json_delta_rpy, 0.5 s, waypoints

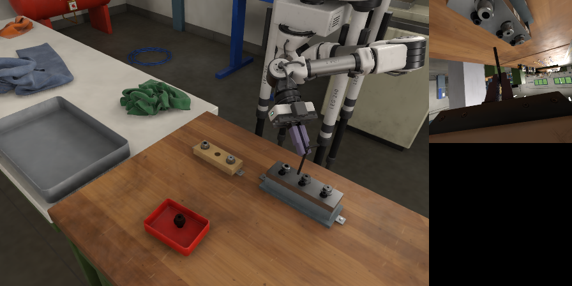R 641 255 179, 50 69 -52, -84 54 -8, 6. Base. Camera 1250 453 679, -61 -48 -63, -63 77 2

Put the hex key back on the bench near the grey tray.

{"arm": {"position": {"x": 71.7, "y": -105.1, "z": 17.3}, "rotation": {"roll": -32.2, "pitch": -17.6, "yaw": 32.1}, "grip": 0.00}, "base": {"forward": -0.1, "left": 0.0, "turn_left": 0.0}}
